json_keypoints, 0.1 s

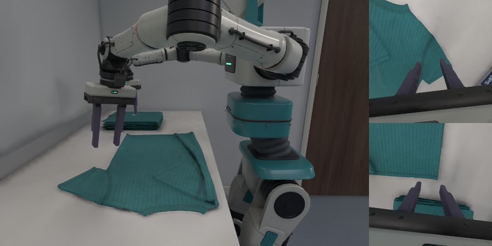R 592 -344 135, -4 0 -100, 100 0 -4, 50. L 529 212 168, 17 0 -98, 79 60 14, 51. Base. Camera 295 856 399, 1 -97 -26, -100 -1 1
{"right": {"points": [596.6, -344.0, 254.6, 557.6, -343.9, 135.9, 627.1, -343.6, 133.5]}, "left": {"points": [507.6, 212.2, 286.3, 556.4, 233.4, 173.0, 500.8, 190.7, 163.2]}, "base": [0.0, 0.0, 0.000]}

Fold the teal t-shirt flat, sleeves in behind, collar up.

{"right": {"points": [598.1, -340.9, 238.0, 559.1, -341.3, 119.3, 628.6, -340.0, 116.9]}, "left": {"points": [486.6, 197.1, 265.5, 529.6, 218.0, 150.3, 477.6, 175.3, 143.0]}, "base": [-0.1, 0.0, 0.000]}
